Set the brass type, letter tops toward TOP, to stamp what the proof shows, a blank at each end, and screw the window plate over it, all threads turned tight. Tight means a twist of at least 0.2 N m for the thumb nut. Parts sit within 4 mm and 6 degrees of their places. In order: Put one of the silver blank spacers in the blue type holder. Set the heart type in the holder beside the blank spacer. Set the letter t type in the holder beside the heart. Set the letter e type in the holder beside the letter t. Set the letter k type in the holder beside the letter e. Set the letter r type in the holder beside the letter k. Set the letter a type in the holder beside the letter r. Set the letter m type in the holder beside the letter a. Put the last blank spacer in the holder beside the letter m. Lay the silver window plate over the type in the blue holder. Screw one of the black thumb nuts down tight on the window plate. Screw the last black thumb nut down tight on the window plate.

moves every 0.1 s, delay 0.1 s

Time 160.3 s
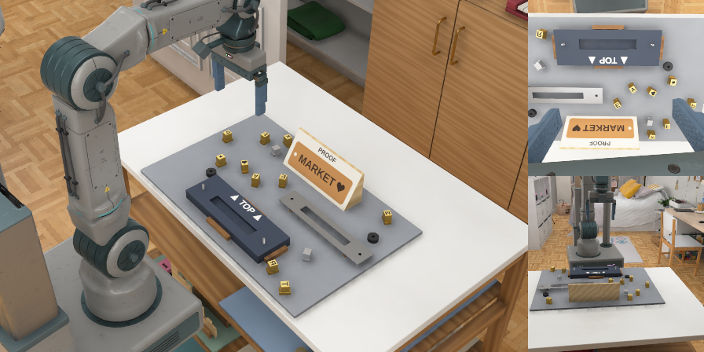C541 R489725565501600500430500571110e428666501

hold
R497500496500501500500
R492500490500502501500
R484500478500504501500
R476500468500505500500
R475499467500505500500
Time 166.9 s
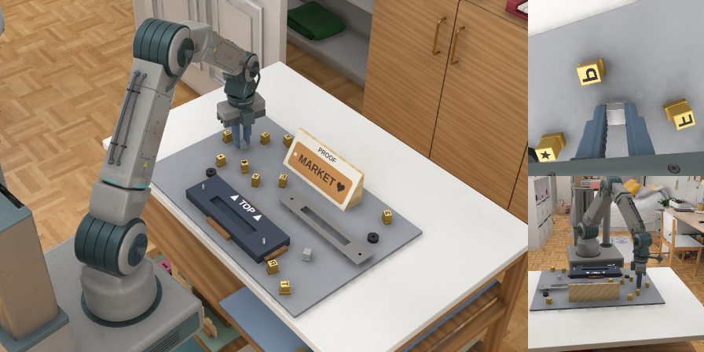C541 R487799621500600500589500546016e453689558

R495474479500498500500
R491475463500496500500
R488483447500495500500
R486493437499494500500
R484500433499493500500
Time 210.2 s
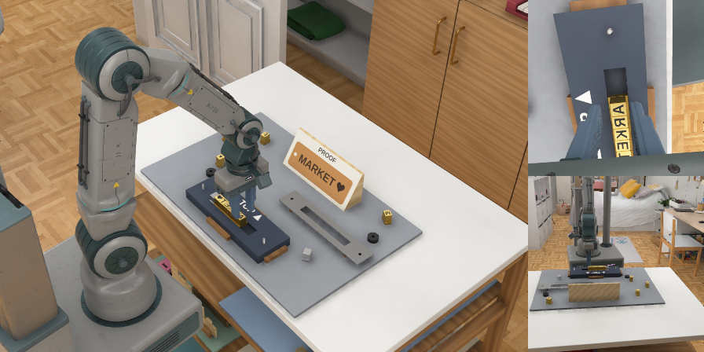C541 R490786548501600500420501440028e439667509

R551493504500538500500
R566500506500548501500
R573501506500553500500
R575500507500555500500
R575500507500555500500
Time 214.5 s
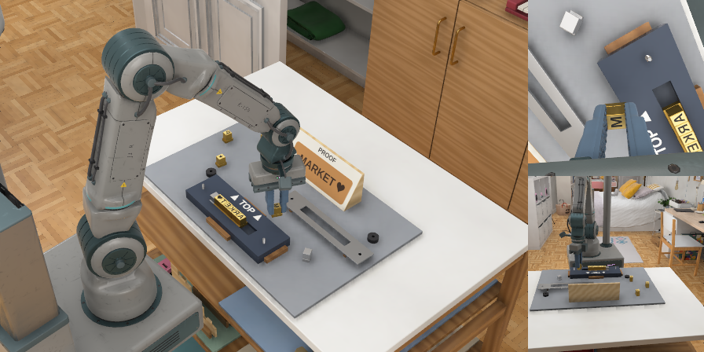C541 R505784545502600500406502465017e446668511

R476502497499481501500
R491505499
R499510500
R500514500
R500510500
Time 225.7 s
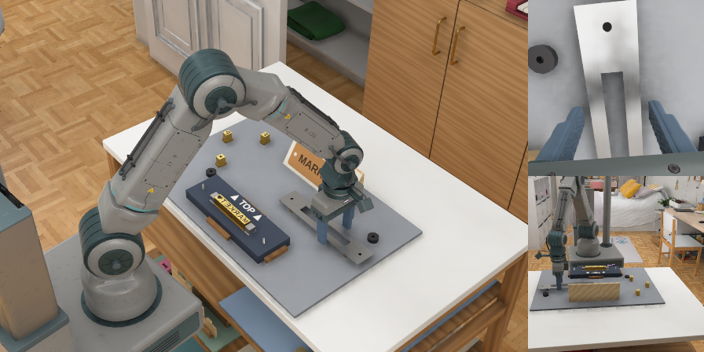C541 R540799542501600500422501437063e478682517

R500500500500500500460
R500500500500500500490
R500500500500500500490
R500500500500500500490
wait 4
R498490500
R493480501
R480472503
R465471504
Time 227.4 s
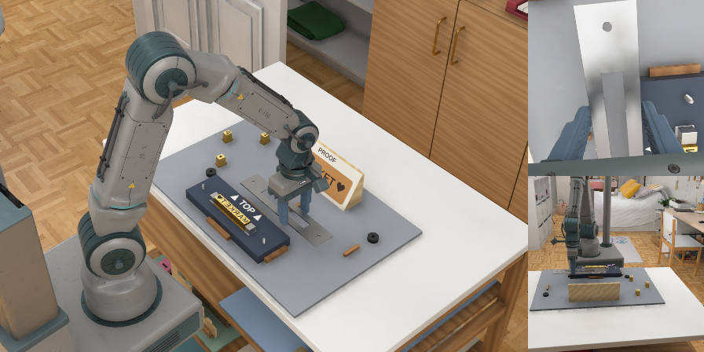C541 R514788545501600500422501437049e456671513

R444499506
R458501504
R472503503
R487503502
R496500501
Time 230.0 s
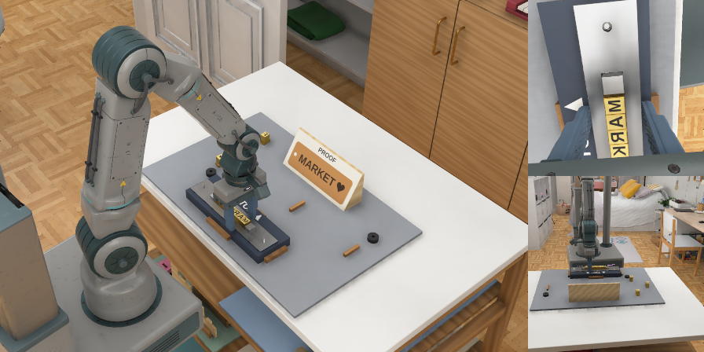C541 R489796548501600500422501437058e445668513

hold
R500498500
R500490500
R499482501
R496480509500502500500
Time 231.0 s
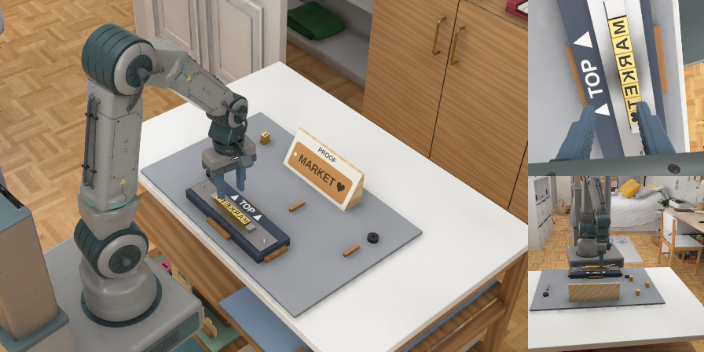C541 R481787567501600500414501449039e441668514

R473509566500515500500
R476517559501514500500
R484521541501510500500
R491520522501505500500
R497513508
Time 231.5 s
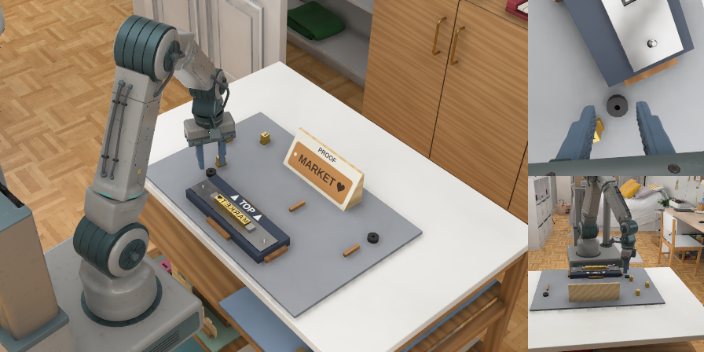C541 R469794595501600500405501469039e450674533

hold
hold
hold
hold
R500507499
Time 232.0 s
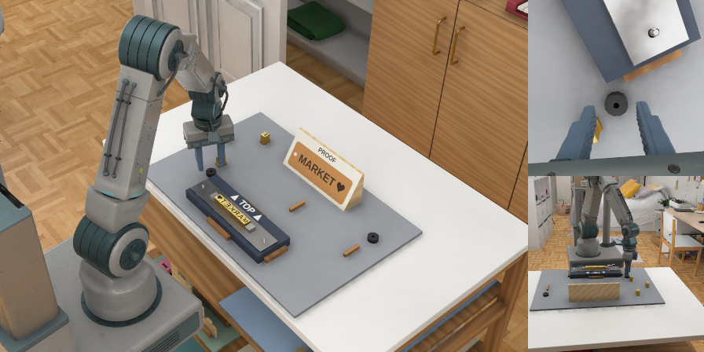C541 R469796596501600501405501470039e451676536

R500513498500501500500
R500513499
R500508500
R500504500
hold
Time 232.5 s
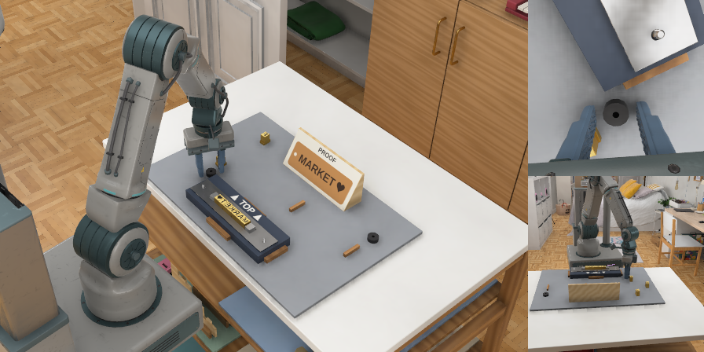C541 R469801596501600501404501470039e452677538

hold
R500500499500500500460
hold
hold
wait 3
R500490500
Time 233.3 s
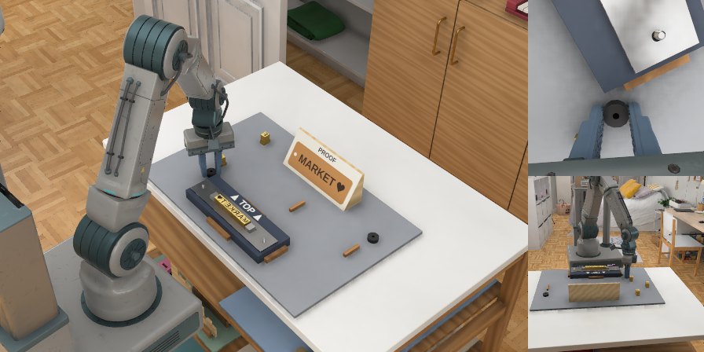C541 R469801596501600501404501470024e453677538

R501479499500499500500
R505467491500493500500
R510462480500484500500
R519471462500471500500
R527486447500460500500
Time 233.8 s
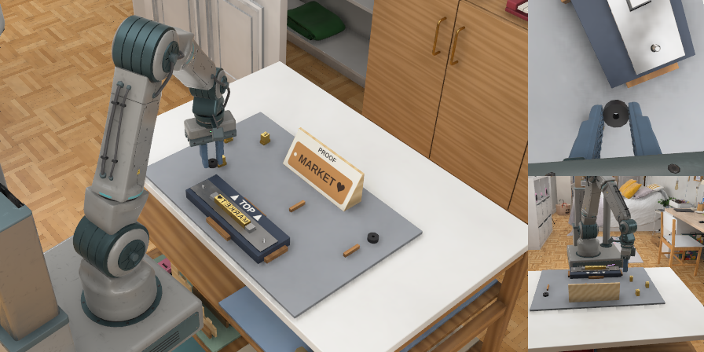C541 R471789592501600501408501461024e449673529

R531496439499455500500
R531499439499454500500
R530500440499454500500
R530500441500454500500
R530500441500454499500
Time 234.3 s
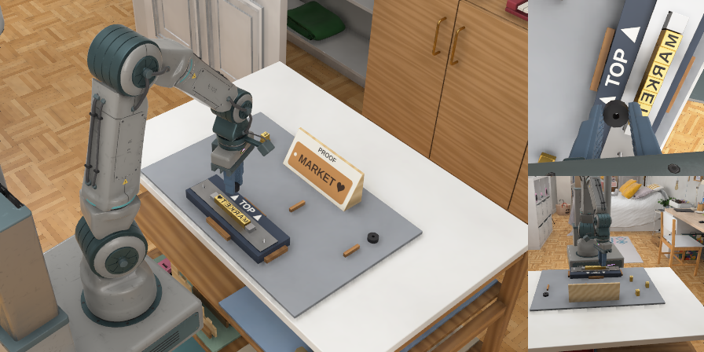C541 R486786563501600501460501408024e443668513

R530501441500454499500
R526503448499460499500
R517504467499474500500
R508505484499487500500
R504506493499493500500e508501495
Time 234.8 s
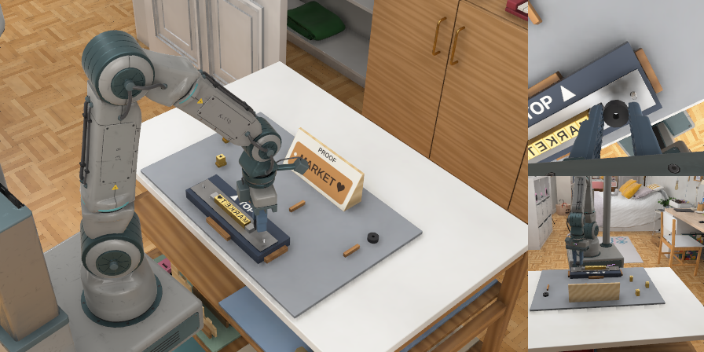C541 R499787536501600501528501404024e442667507

R504507493500494500500e510502490
R504506492500494500500e512502486
R503504494500495499500e509501487
Re504500492
hold
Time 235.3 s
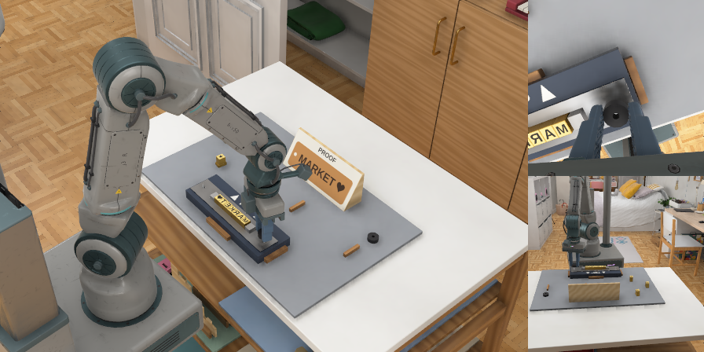C541 R501790533501600500539499408024e447668502

hold
hold
R500502499
R500504499501500500500
R500505500
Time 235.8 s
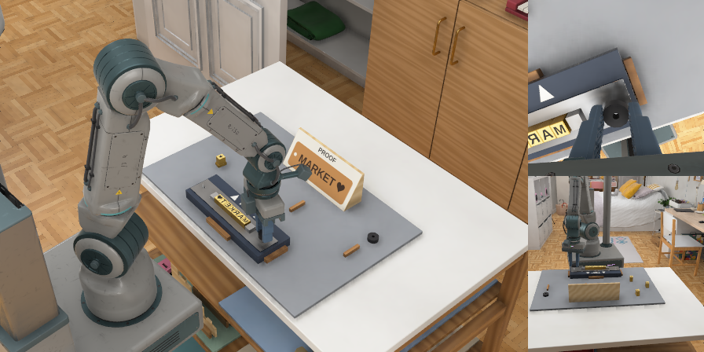C541 R501790532502600500539499408024e447668501

R500505500
R500506500
R500506500
R500504500
hold
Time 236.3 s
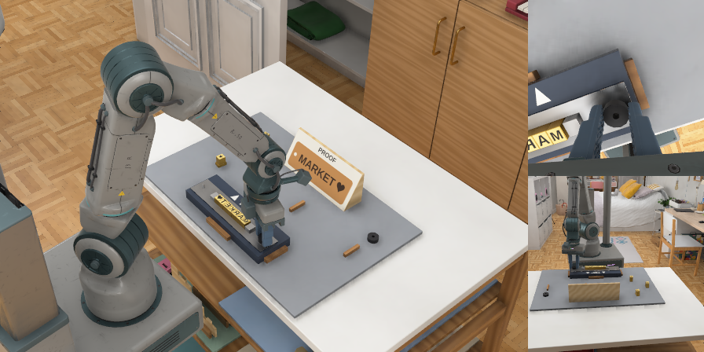C541 R501793532501600501539501408024e450669501

hold
R501501500500517500500
R501500500500535500500
R501500500500550500500
R501500500500557501500
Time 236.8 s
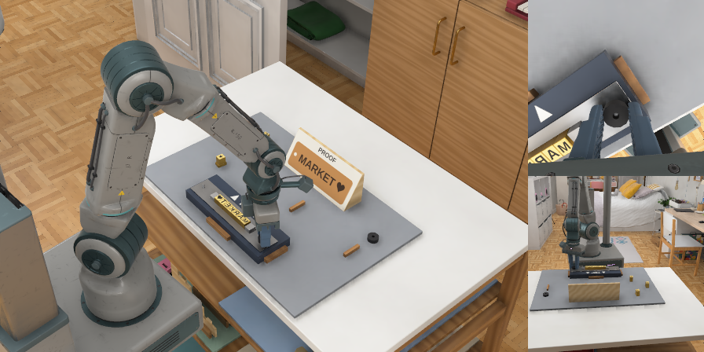C541 R501793532502600501509501400024e450669501

R501500500500560501500
R501500500500561501500
R501500500500561500500
R501500500500561500500
R501500500500560500500
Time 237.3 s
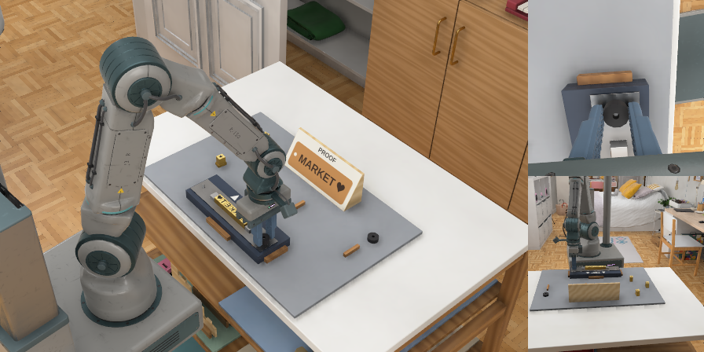C541 R501793532501600500417501444024e449669504

R501500500501560500500
R501500500501561500500
R501500500501561501500
R501500500501561501500
R501500500500561501500
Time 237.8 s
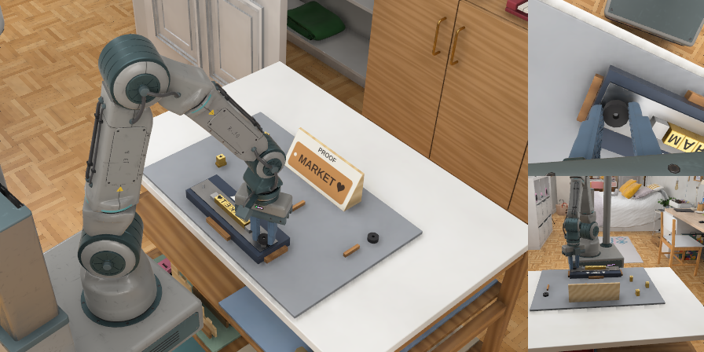C541 R501793532501600500407501537024e448668506

R501500500500561501500
R501500500501560500500
R501500500501560500500
R501500500501561500500
R501500500501561500500
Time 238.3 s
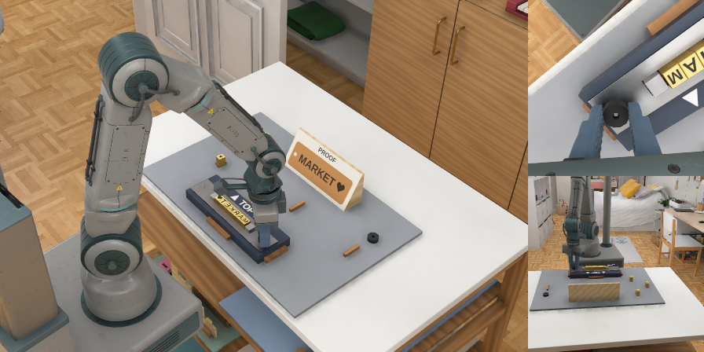C541 R501793532501600500499500600024e448668507

R501500500501561500500
R501500500501561500500
R501500500501561500500
R501500500501561500500
R501500500501560500500
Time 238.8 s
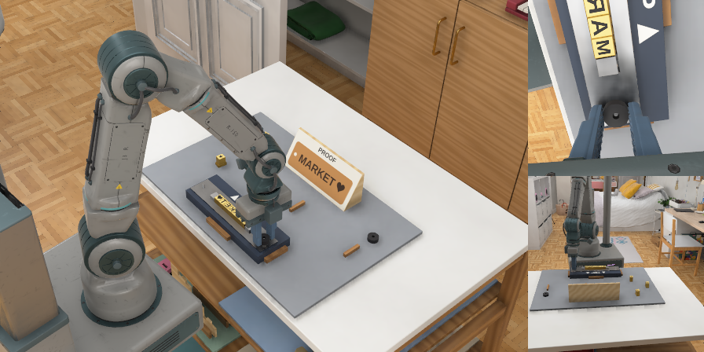C541 R501793532501600500582499557024e447668509

R501500500501560500500
R501500500501561500500
R501500500500561500500
R501500500500557500500
R501500500500541500500
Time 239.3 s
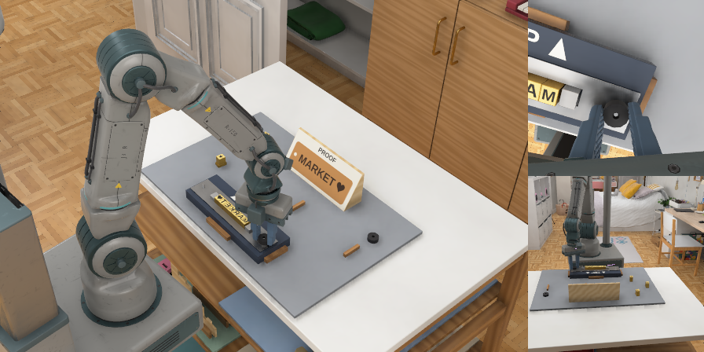C541 R501793532501600501584499446024e447668510

R501500500500523500500
R501500500501512500500e502500497
R501500500501510500500
R501500500500509500500
R501500500500509500500
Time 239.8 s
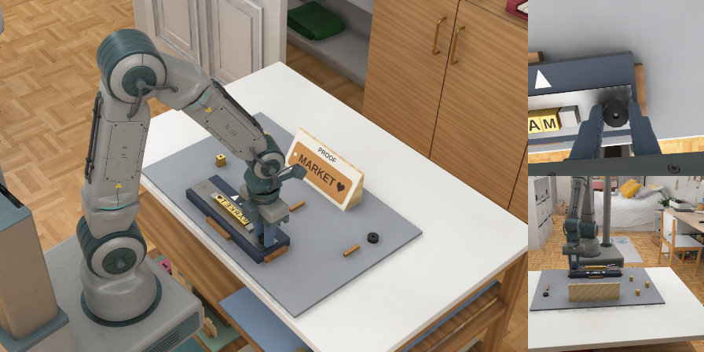C541 R501793532502600501559500419024e447668510

R501500500500510500500
R501500500500510500500e498501505
R501500500501509500500e496501510
R501500500500509500500e495501514
R501501500500510500500e495501515
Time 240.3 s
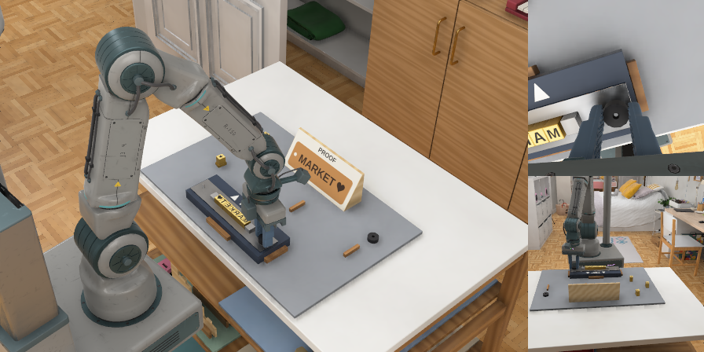C541 R501793532501600501545500411024e446668512

R501500500500510500500e494502517
R501501500500512500500e493503521
R501501500501514500500e492504525
R501501500501516500500e491505528
R501500500500515500500e492505528
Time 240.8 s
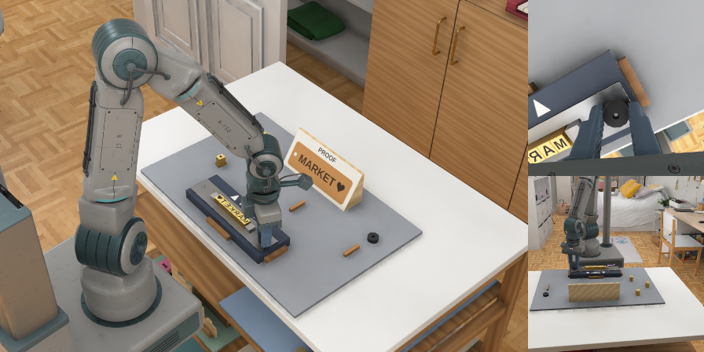C541 R501793532501600501526500403024e442669521

R501500500500509500500
hold
hold
R501500500500500500510
R501500500500500500509
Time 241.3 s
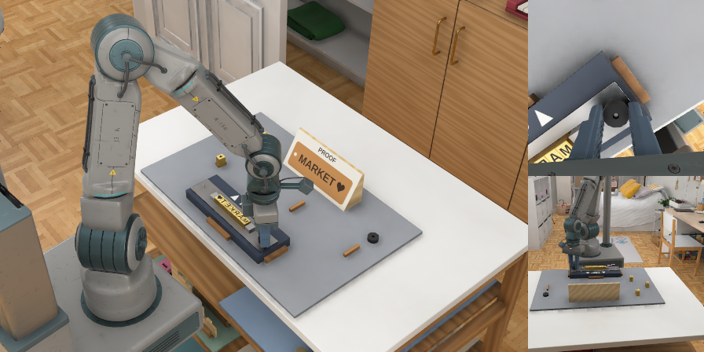C541 R501793532501600501512500401024e440671528

hold
hold
R499500500500496500500e499501503
R500500500500482500500e498502503
R500500501500465500500
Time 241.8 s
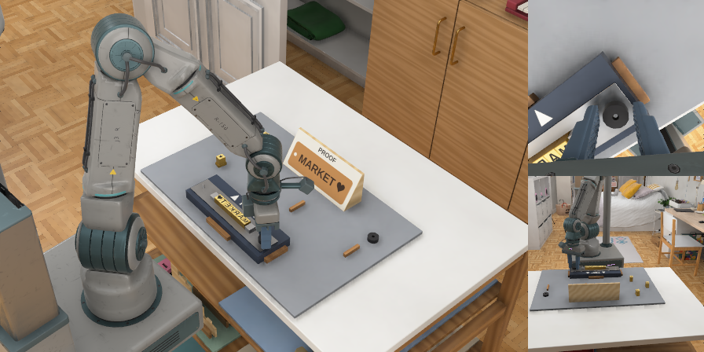C541 R501793532501600501516500401033e440671528

R500500500500450500500
R500500499500441499500
R499500500500438499500
R500500501500438499500
R500500500500437500500
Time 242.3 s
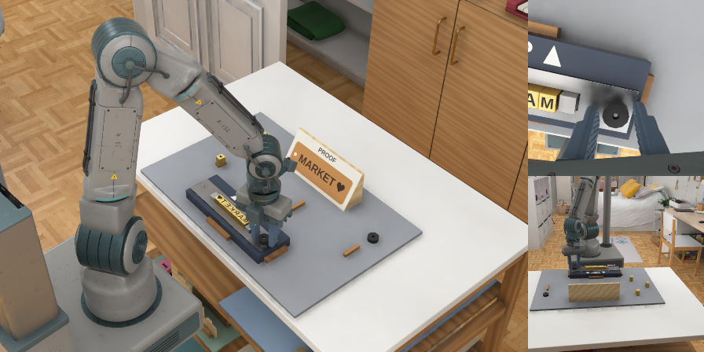C541 R501793532501600501589499455033e441670523

R500500500500437500500
R500500500500437499500
R500500500499438499500
R500500499499438499500
R500500500500437500500
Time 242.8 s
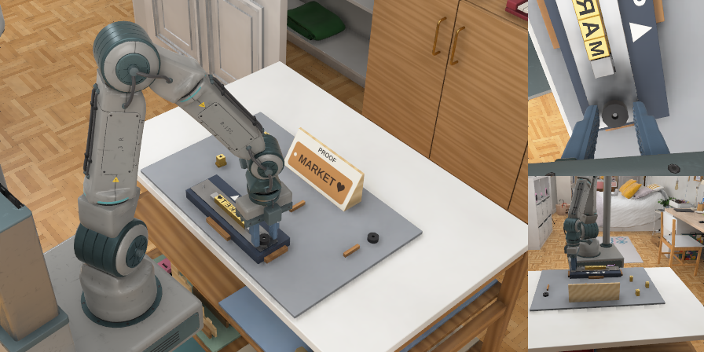C541 R501793532501600501580499560033e443669518

R500500500500437500500
R500500500500437500500
R500500500500437499500
R500500500500437499500
R500500500499437499500
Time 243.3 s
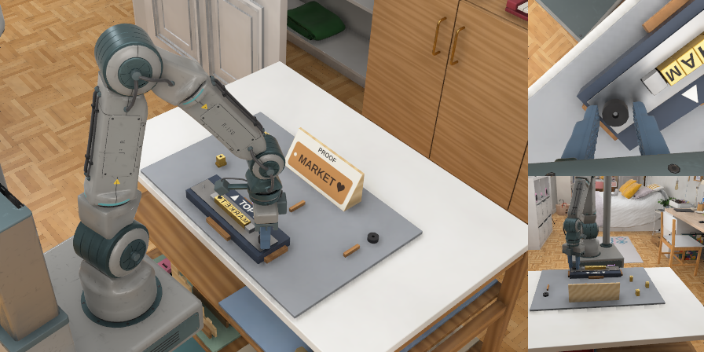C541 R501793532501600501480499598033e445669515

R500500500499438500500
R500500500499438500500
R500500499500437500500
R500500500500437499500
R500500500500437499500
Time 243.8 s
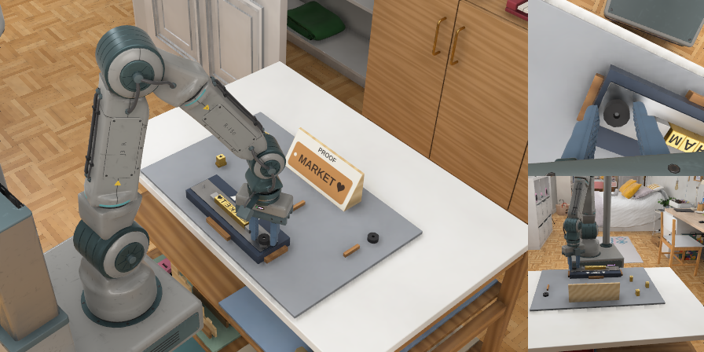C541 R501793532501600500407501536033e445669514

R500500500500437499500
R500499500500437500500
R500499500500437500500
R500500500500437499500
R500500500500438499500
